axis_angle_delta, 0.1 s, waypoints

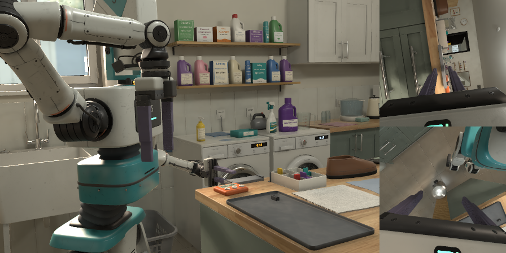R 269 -258 1132, 0 0 -100, 0 100 0, 128. L 309 533 867, 82 -57 0, 0 0 100, 36. Base. Camera 568 -1042 1279, -27 96 -11, 96 27 -4

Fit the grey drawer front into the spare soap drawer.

right position: 0.0 0.0 0.0
left position: 0.0 0.0 0.0
base: 0.0 0.0 0.0
